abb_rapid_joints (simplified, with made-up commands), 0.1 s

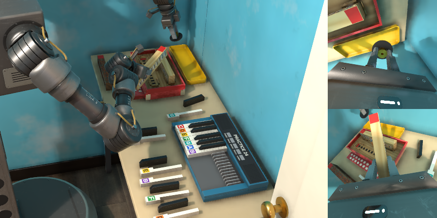R joints 37 21 -64 115 -16 -65 -119, 531 13 143, 69 45 -56, 54 -84 0, 28. L joints 91 8 -128 37 -49 18 95, 771 248 138, 32 0 -95, 57 80 19, 25. Torso joints 757. Base. Camera -70 -1461 1223, 33 71 -62, 92 -40 4
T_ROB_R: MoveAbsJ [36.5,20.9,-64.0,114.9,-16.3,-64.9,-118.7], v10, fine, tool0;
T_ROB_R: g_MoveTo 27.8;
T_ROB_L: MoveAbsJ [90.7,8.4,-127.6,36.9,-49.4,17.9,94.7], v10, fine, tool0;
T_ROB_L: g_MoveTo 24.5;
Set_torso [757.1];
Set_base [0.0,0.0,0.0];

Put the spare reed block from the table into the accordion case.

T_ROB_R: MoveAbsJ [39.0,21.1,-63.6,109.8,-20.6,-51.7,-120.0], v300, fine, tool0;
T_ROB_R: g_MoveTo 0.0;
T_ROB_L: MoveAbsJ [90.7,8.4,-127.6,37.0,-49.4,17.8,94.8], v10, fine, tool0;
T_ROB_L: g_MoveTo 0.0;
